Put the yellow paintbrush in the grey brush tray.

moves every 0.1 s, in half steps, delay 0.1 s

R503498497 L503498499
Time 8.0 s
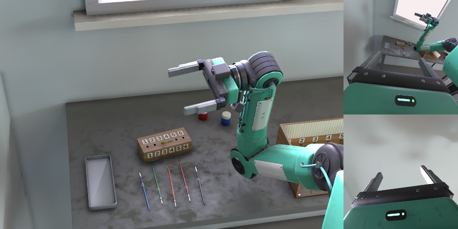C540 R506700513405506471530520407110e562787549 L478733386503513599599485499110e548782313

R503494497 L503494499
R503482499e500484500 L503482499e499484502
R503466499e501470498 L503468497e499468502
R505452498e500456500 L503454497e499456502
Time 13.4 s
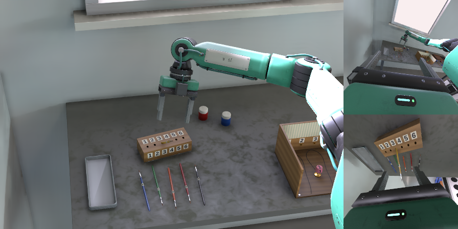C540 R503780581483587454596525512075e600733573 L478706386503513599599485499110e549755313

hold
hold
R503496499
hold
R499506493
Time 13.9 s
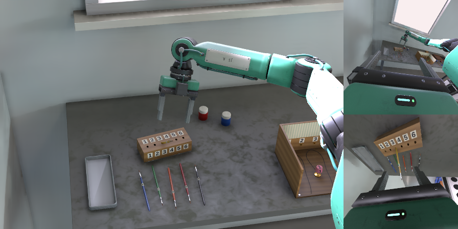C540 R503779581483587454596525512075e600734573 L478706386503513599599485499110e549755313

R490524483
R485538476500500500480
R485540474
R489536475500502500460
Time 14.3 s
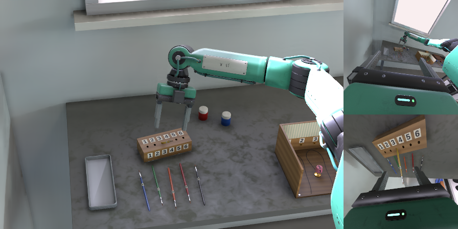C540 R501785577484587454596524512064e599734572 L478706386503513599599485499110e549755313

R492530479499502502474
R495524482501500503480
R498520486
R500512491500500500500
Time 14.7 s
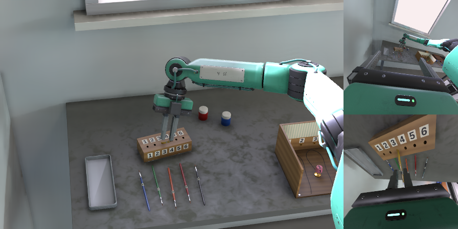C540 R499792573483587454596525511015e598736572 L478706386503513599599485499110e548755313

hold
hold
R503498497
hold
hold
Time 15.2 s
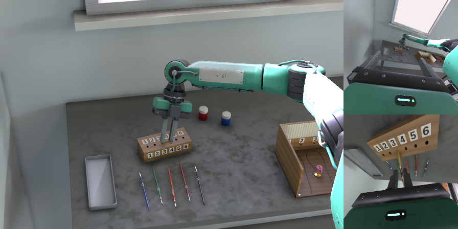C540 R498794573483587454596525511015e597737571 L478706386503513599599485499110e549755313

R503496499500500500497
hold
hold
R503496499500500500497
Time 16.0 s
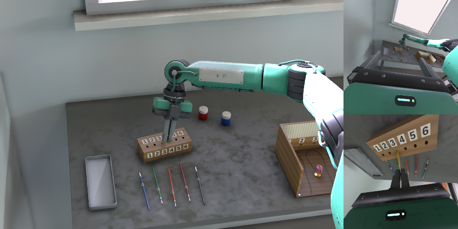C540 R498793573483587454596524511005e597737572 L478706386503513599599485499110e549755313

hold
hold
R501498498500500500496
hold
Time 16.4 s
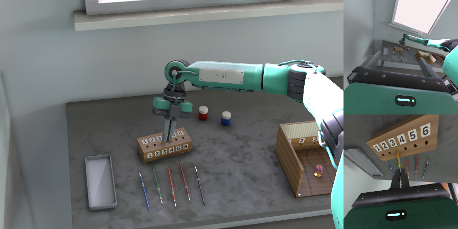C540 R498793573483587453596525511004e597737572 L478706386503513599599485499110e548755313

hold
R503498497502500501509
R504494495
R506490492
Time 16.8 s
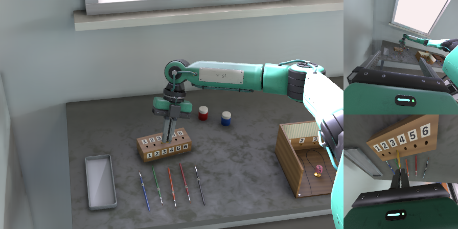C540 R498793573483587454596525511005e597737572 L478706386503513599599485499110e549755313

R506484485
R509478480
R511472474
R513466471500500500509
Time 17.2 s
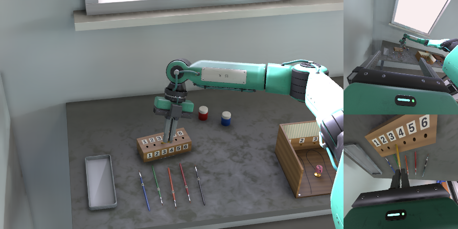C540 R500790570483587454596524511005e599737572 L478706386503513599599485499110e549755313

R515460465
R511460461
R483470455508504506500
R449486451517508510500
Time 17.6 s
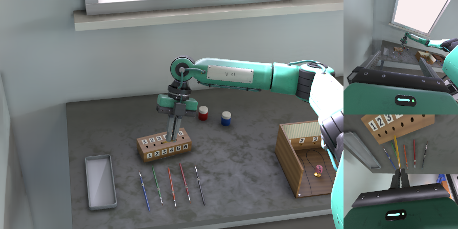C540 R501783562483588455596525511005e603737571 L478706386503513599599485499110e548755313

R423506457526510516500e459466513
R410520467529512517500
R413528475529512517500
R417528481529512517500
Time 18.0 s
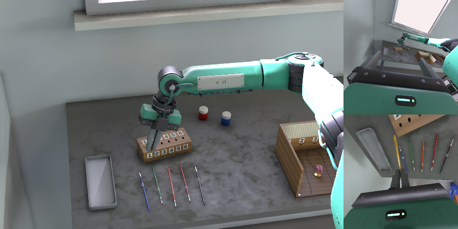C540 R484786554471592474594532509005e596730574 L478706386503513599599485499110e548755313

R428526485526510516500e436462502
R439522488524508515500e451520487
R444524488522508514500e464572473
R434532486524510515500e453590462
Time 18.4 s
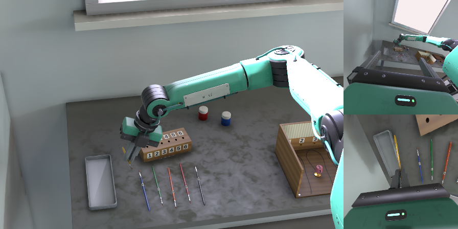C540 R469792551460592494591540509005e583725574 L478706386503513599599485499110e549755313

R420538482528512517500e439592451
R419540480528510517500
R435536480522508514500
R462524487514506508500
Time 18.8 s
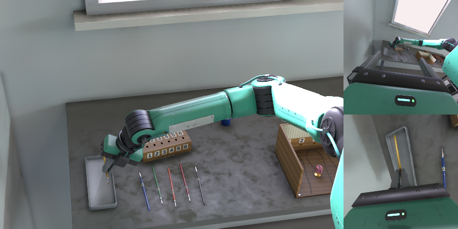C540 R453800547451586513587548510005e572743565 L478706386503513599599485499110e549755313

R487508494
hold
R503498499502500501500
hold
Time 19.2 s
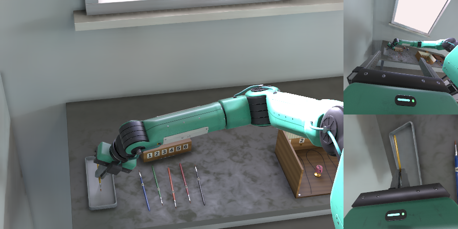C540 R450802546449584517586550510005e568748560 L478706386503513599599485499110e549755313

hold
hold
hold
R504498500
R505498502
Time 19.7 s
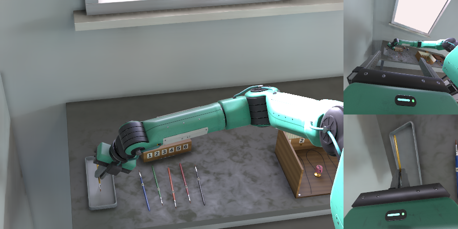C540 R450803546449584518586550510005e568749560 L478706386503513599599485499110e549755313

hold
hold
R503500499
R503514499
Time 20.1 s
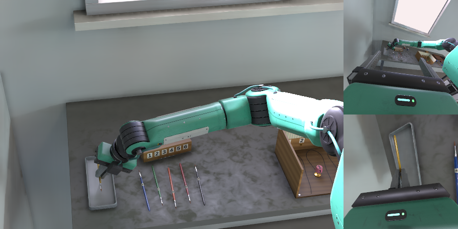C540 R450803547449584518586550510005e568748560 L478706386503513599599485499110e548755313

R504528502500502500500
R504528502
R502522501
R503516499
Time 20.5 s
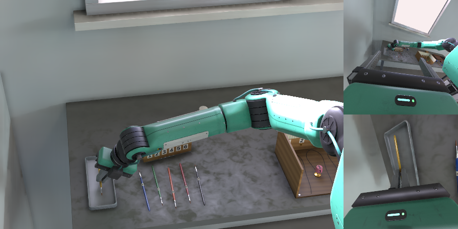C540 R450808547449584518586550509005e568750559 L478706386503513599599485499110e548755313

R503510499
R503502499
hold
hold
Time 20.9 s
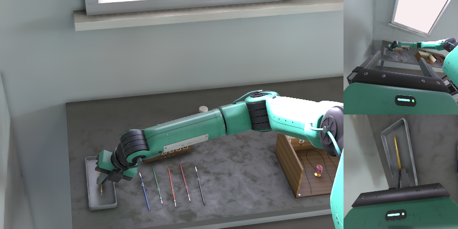C540 R450811547449584518586550509005e568752558 L478706386503513599599485499110e549755313

hold
hold
R502496496
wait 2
R501496498
hold
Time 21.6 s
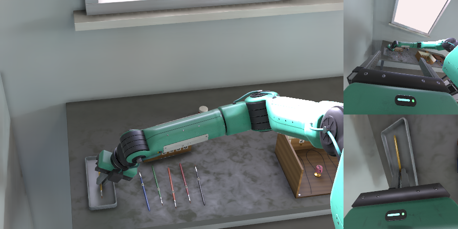C540 R450811547449584518586550509005e568752558 L478706386503513599599485499110e549755313

R503498499500500500515
R503498499500500500512
hold
hold
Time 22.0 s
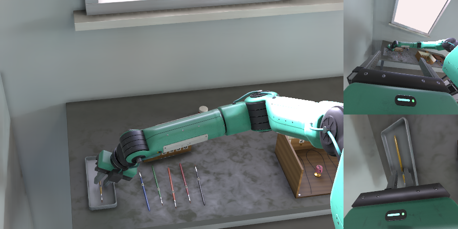C540 R450811547449584518586550509017e568752558 L478706386503513599599485499110e549755313

R503494499500500500505
R508482497
R513466495500500500518
R520444494
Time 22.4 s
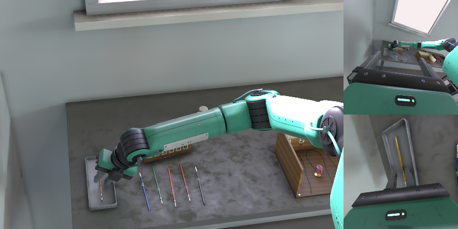C540 R451809547449584518586550509033e568751559 L478706386503513599599485499110e548755313

R524426491500500500524
R529414489e513460525
R531410490500500500518e513456525
R528420491e510458522
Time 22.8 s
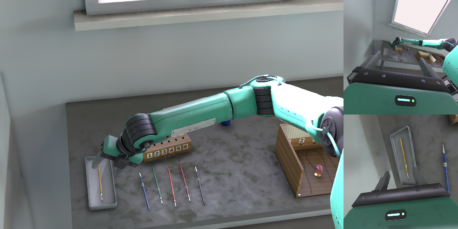C540 R456793545449584518586550510075e572743564 L478706386503513599599485499110e549755313

R520436494
R513464495
hold
R503498499
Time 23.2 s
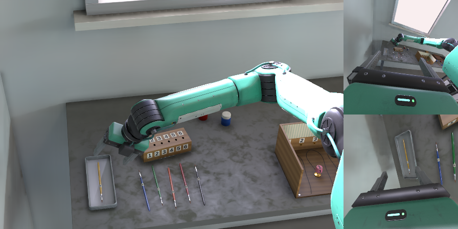C540 R459782544449584518586550510080e574735569 L478706386503513599599485499110e549755313

hold
hold
hold
hold
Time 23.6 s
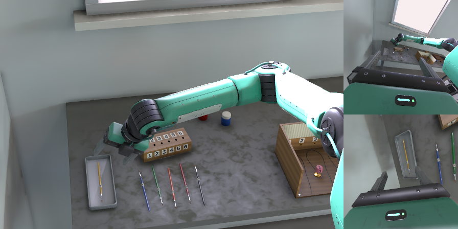C540 R459782544450584518586550510080e574735569 L478706386503513599599485499110e548755313

hold
hold
hold
hold
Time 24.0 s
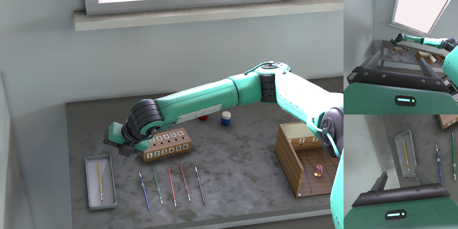C540 R459782544450584518586550510080e574735569 L478706386503513599599485499110e549755313

done
